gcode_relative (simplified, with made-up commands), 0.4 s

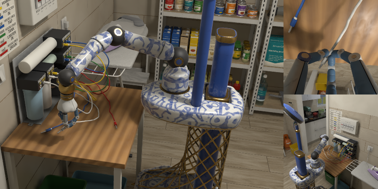R 520 364 95, 3 0 -100, -90 43 -2, 3, tips 0 -14 146, 8 5 144, -4 4 142. Base. Camera -39 1747 1075, 14 -87 -48, -98 -18 4

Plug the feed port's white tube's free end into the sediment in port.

G91 G1 X16.6 Y-31.7 Z35.3 A1.0 B-0.8 C-15.9 S0.0
M100 (thumb) 0.0 7.3 -3.6
M100 (index) -8.2 -5.6 -6.1
M100 (middle) 8.2 -4.5 -5.6
